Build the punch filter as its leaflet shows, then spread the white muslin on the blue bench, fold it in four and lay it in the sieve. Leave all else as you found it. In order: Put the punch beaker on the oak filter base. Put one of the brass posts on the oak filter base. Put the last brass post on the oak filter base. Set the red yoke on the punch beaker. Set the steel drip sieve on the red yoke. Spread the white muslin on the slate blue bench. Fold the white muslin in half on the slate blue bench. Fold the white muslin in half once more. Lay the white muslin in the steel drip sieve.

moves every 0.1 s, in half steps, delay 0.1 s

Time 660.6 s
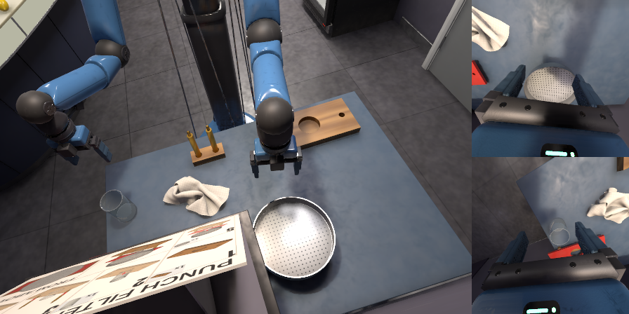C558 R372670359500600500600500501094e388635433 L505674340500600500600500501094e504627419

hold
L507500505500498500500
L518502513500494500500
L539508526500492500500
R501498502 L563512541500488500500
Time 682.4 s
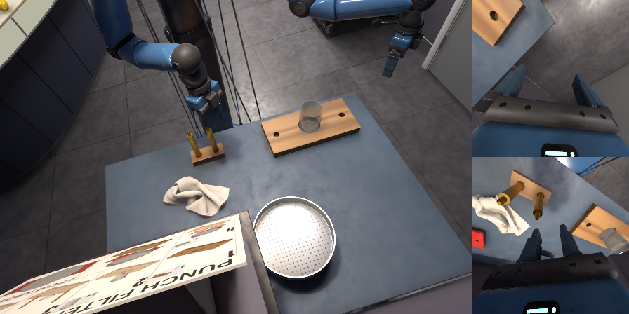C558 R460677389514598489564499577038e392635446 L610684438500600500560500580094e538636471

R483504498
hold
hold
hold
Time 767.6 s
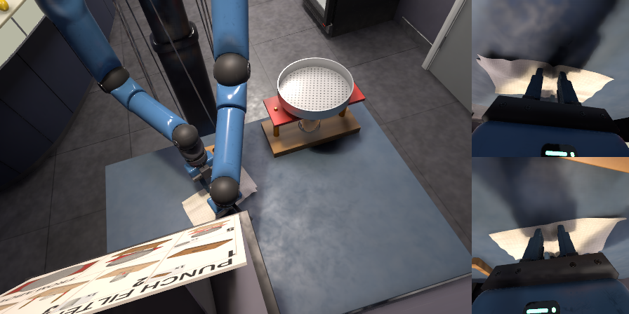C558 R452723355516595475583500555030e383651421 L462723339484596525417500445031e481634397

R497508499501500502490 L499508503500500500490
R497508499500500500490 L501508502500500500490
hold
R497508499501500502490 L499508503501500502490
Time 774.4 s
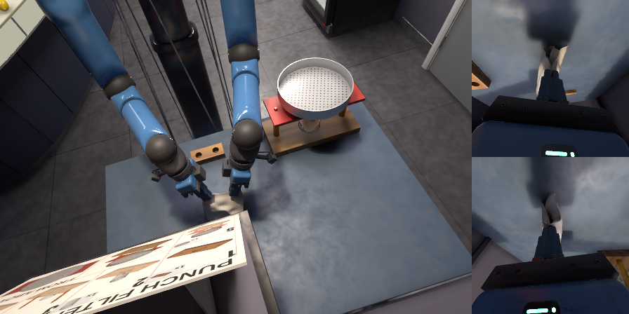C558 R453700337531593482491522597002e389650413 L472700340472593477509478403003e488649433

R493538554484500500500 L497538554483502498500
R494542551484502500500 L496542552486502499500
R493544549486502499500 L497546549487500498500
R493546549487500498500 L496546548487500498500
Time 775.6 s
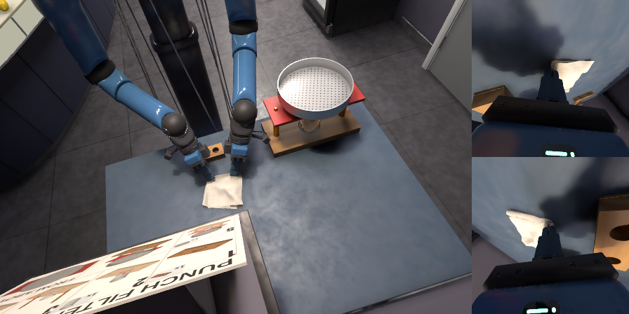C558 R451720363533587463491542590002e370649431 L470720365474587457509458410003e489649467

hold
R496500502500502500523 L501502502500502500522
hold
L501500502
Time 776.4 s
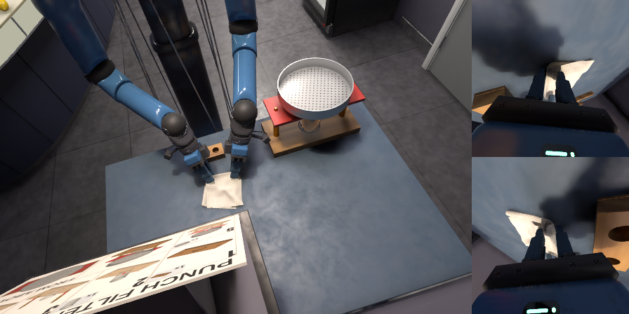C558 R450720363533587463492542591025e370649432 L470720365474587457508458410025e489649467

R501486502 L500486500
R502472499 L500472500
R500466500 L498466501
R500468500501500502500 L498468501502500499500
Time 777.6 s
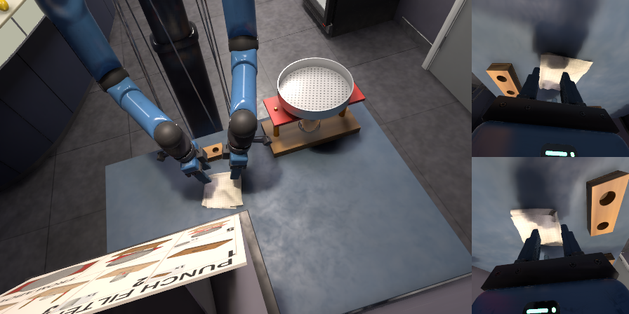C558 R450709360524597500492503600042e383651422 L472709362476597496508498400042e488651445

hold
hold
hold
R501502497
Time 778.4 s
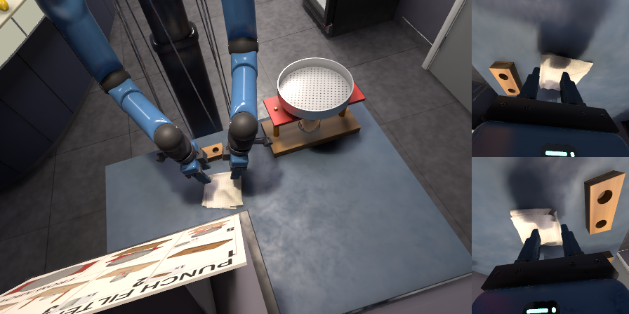C558 R449709360524597502492500600042e384651420 L472709362476597499508501400042e488651443

R502554517501496493500 L489552517497494506500
R503564514501496493500 L491562516498494505500
R503552510 L494552510
R501532502501498497460 L498532501498500501460
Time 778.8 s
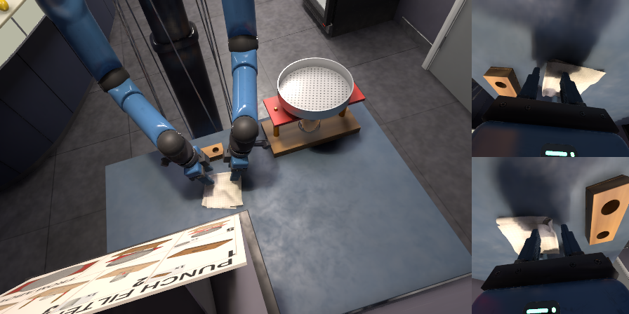C558 R450719363528596504488500599042e383651422 L470719366472596497512500401042e488651447

R502514495499500498460 L502514495498500501460
R500508491500500500460 L502506492500500500460
R501508486 L501506486
R500508484503500501473 L502506483
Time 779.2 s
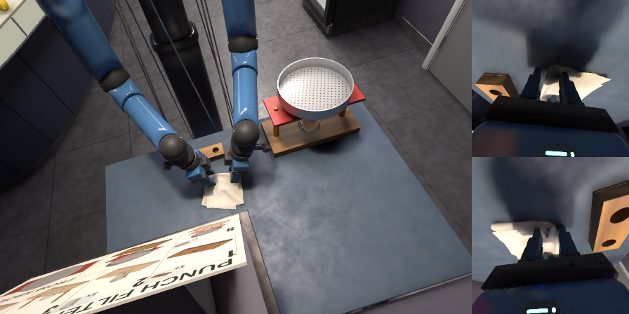C558 R451722363529596502488501599027e384651421 L469723365471596495512498401031e488651446

R499508485 L503506485
R499508489 L503506489
R499508494 L502508492
hold
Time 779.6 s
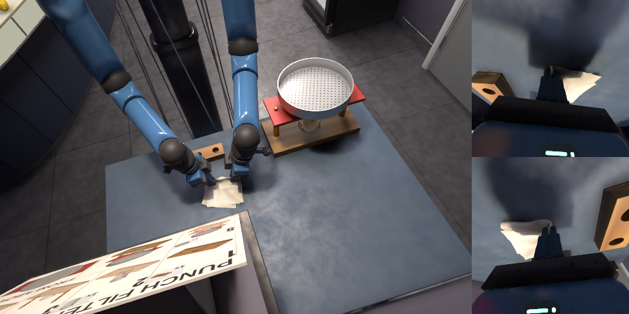C558 R451722360530595503488501599003e385651419 L470723362471596496512499401004e488651442

hold
R495492498 L503488501503498501500
R494474497502500504500 L504468503
R498448492 L504444495
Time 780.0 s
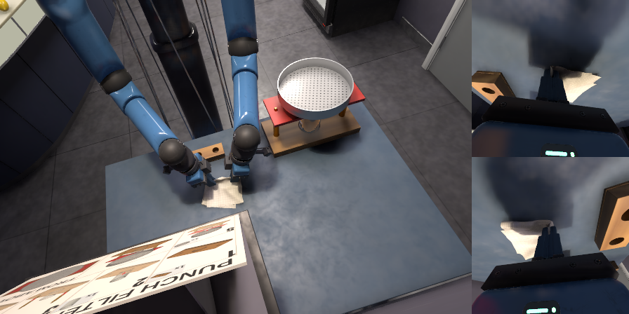C558 R451722359530595503488500599003e385651419 L470722362471596496512500401004e488651442

R502428487 L509428488499500498500
R513424473496498500500 L518422474496500497500
R523428458493498499500 L528426460493498499500
R529432448491498500500 L535430451490498499500
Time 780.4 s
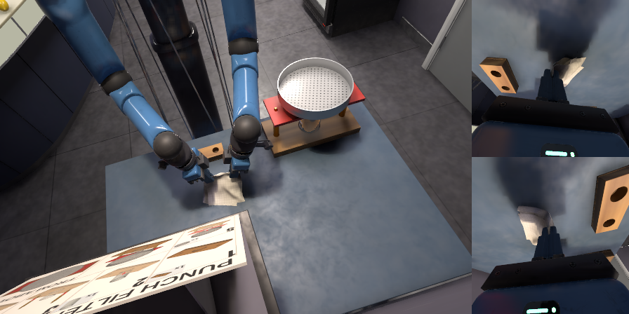C558 R452708356529596502487501599003e386651417 L471708359471596495513498401004e488651441

R532432446489498501500 L538432448489498497500
R533432448488498499500 L539430450489496497500
R533430452488498499500 L541428455489496497500
R538428457488498499500 L544428460487496498500
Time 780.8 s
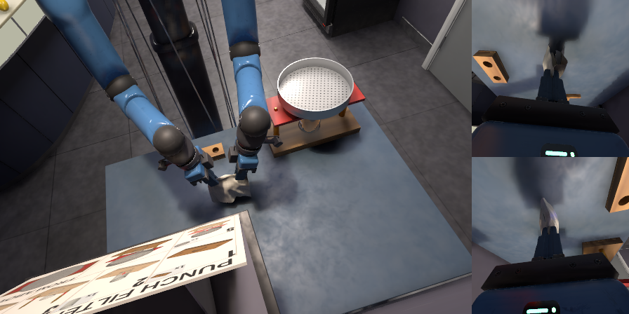C558 R460694345530595496486509599003e393650409 L479693348472595487515491402004e489650435

R541430458486496499500 L545428462487496498500
R543430458486496499500 L548428463486496496500
R545430457486496499500 L550430462486496496500
R545432457486496499500 L552432461486496496500
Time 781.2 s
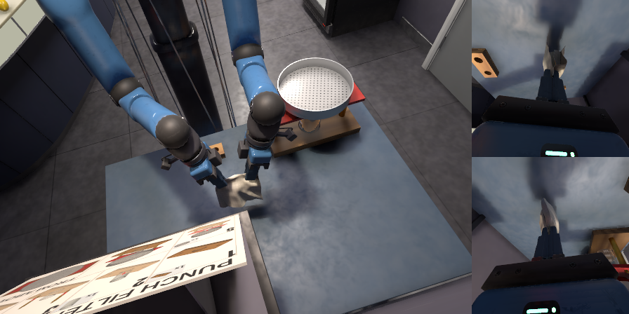C558 R469679336532594488483518597003e401647401 L488678339474594477517481403004e491648428

R545434457486498499500 L552430461486496496500
R547434456486498499500 L552430461486496496500
R546434455487496498500 L552432461487496498500
R545434453487496498500 L552434458487496498500
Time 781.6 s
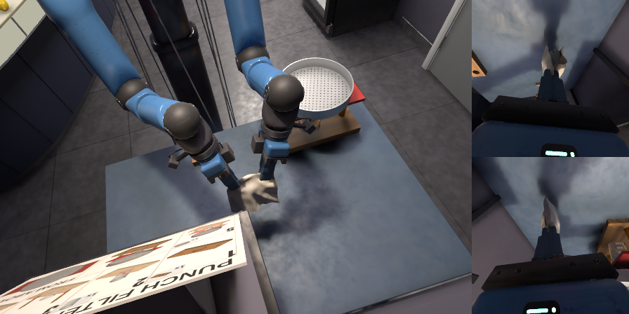C558 R480664326534592479481529594003e410642392 L498663331477592467519471406004e495646419

R547436452487498498500 L551436456489496497500
R546438450488498499500 L550438455489496497500
R545438448490496499500 L551438452489496497500
R546440446490498499500 L551438452489496497500
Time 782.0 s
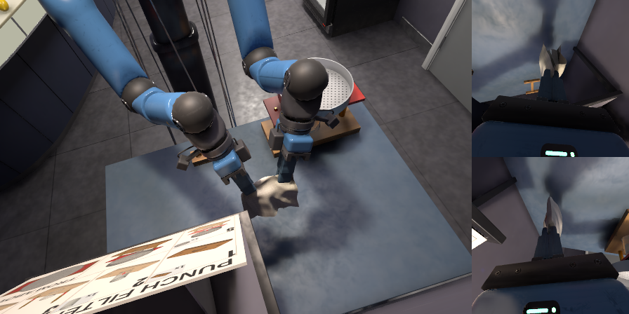C558 R490651316536589472479537591003e420635383 L509650321479589459521463409004e501641409

R546442446490498499500 L551438452489496497500
R546442446490498499500 L552440449491496496500
R541446446492498498500 L550446450492496498500
R533456455492498498500 L540456460494496497500
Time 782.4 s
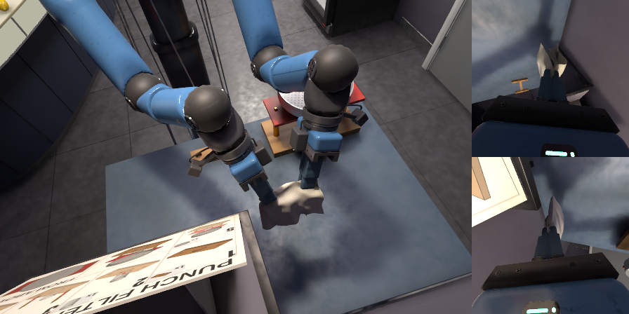C558 R501638305538587468477543587003e429624374 L519637310482586453522457413004e507633398

R521470468 L529470473
R509484484 L516482487497498499500
hold
hold
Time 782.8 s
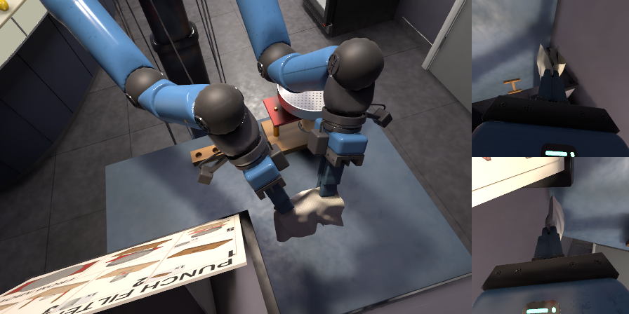C558 R507632298540585465477546586003e434616370 L525631303483585450523454414004e511628393

hold
hold
hold
hold
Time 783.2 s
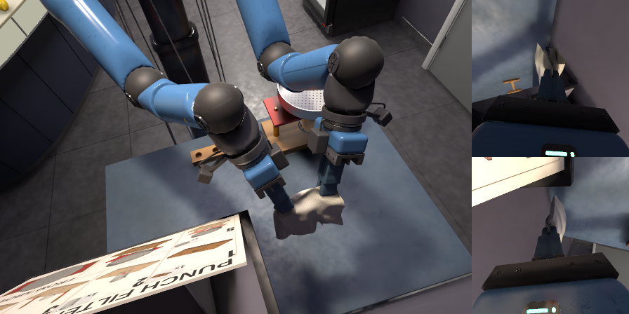C558 R507632298540585465477546586003e434616370 L525631303483585449523454415004e511628393

B498501501
B490502508
B478504519
B465505530
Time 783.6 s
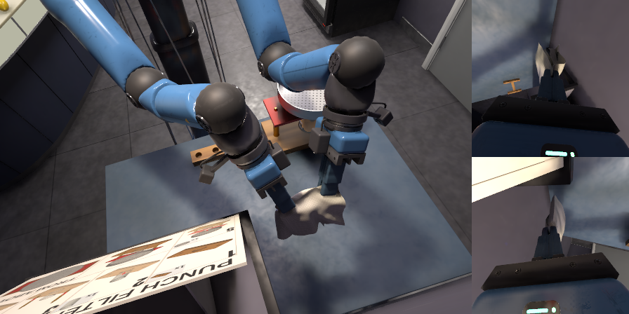C558 R509632299540585466476546586003e434616371 L527631305484585450524454415004e511628395

B454506538
B445507545
B440508550
B439508552
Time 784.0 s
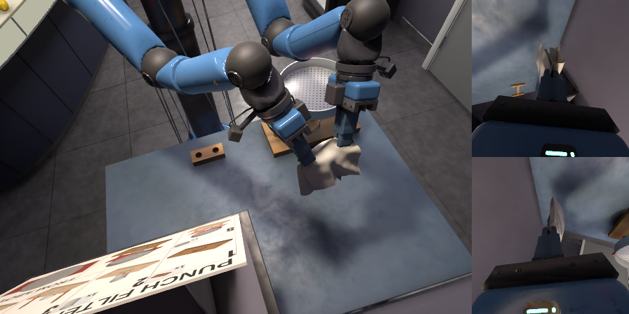C558 R523632328544585470467546582003e441616391 L540631336489585448533454418004e515628424

B441507551
B445507548
B452506542
B461505534
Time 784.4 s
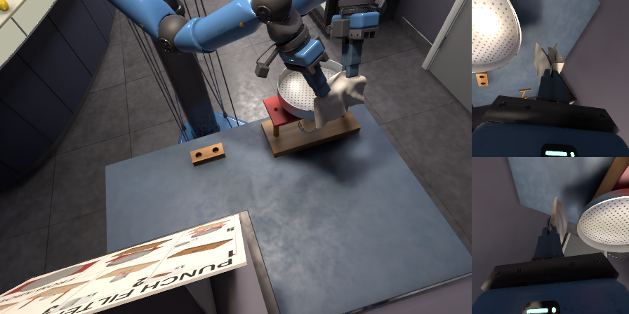C558 R537631371548585477454546576003e446616420 L553631381498584446546453424004e514628463

B472504524
B485503513
hold
hold
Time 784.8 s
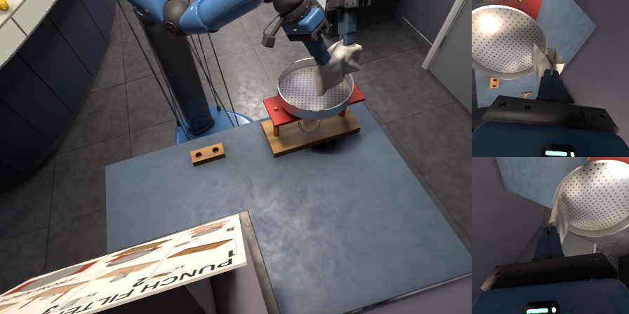C558 R540631393549585480449547572003e447616434 L556630405502584446551453428004e511628482

hold
hold
hold
hold
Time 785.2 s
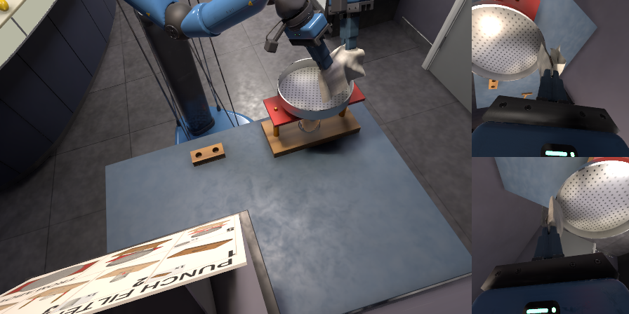C558 R541633390549585481449546573003e447616433 L557632402502585447551454428004e512628482

hold
hold
hold
hold
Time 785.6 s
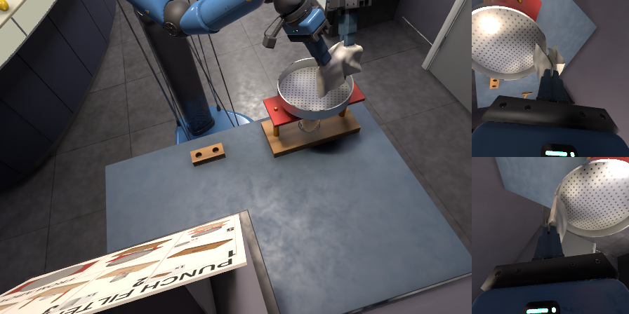C558 R541631392549585481449546572003e447616434 L556630404502584446551453428004e511628482

R500500500500500500500 L500500500500500500500
R498502501 L500502500
R497512495 L504516495
R500526487497500499500 L508532489499500498500
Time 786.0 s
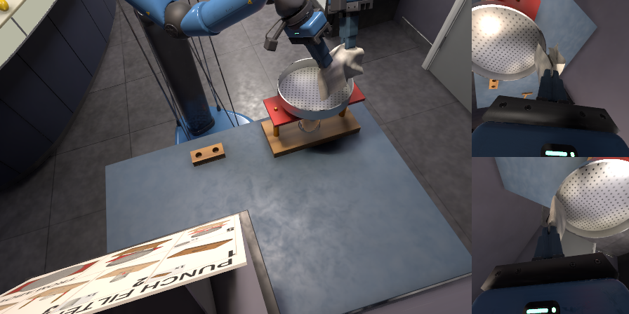C558 R541632391549585481449546572003e447617434 L556632402502585447551454428004e512628482

R500546484 L507548487
R499558489500502500500 L503558494500500500500
R489556508503502501500 L492556511503500501500
R479548528504500503500 L482548530504500503500
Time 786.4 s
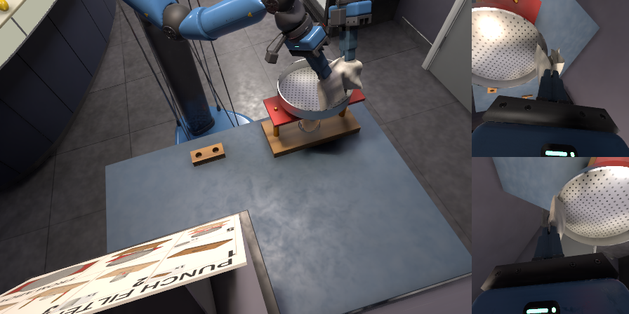C558 R542641389550585481449547572003e445619434 L557641400501585447551453428004e510630484

R469542539505500504500 L474542544504500503500
R466538546505500504500 L469538548506498503500
R466540546505500504500 L469538548506498503500
R467542540506500506500 L471540543506500503500
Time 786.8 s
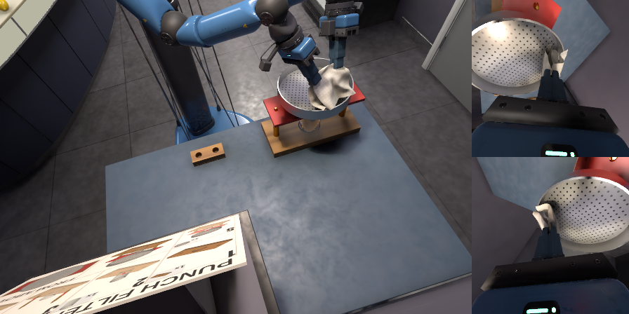C558 R536651397548586484448543574003e439626438 L552651408499586449552457426004e504636490

R469544539506500506500 L472546540507500505500
R470548537507500505500 L475548538507500505500
R472548536507500505500 L476548540506500503500
R473546535505500504500 L477546537506500503500
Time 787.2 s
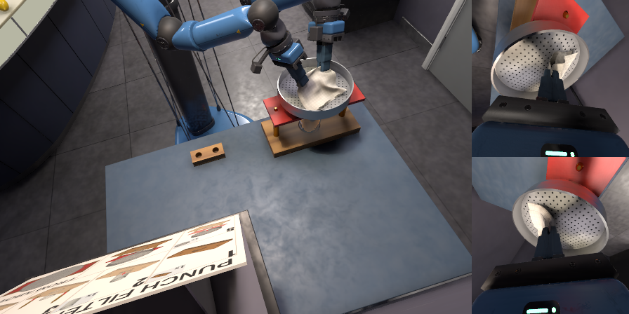C558 R530661405545588487447538576003e433632443 L546661416496588453553462424004e498641497

R478538530504500503500 L480538531
R484526520 L487526523503500501500
R491512509501500502500 L493512513
hold
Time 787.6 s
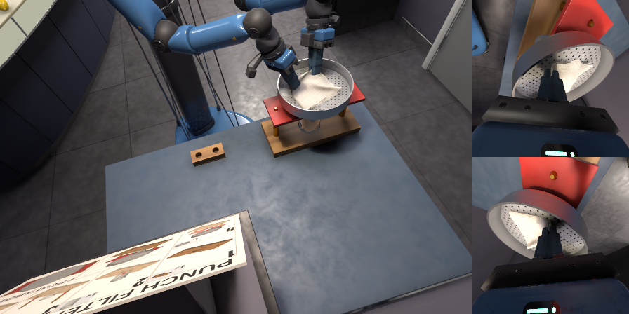C558 R526669412544589490446535577003e428636446 L541669423495590456554465423004e493645503

hold
R497500499
R497500499500502500521 L501498502500498500520
hold
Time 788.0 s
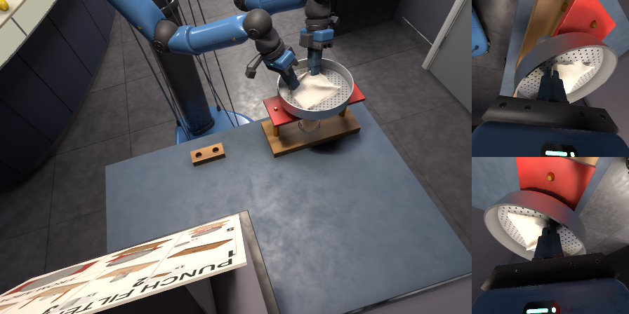C558 R526670412543590490446534577003e428636446 L541670423495590456554466423004e493645503

hold
hold
hold
L500500500
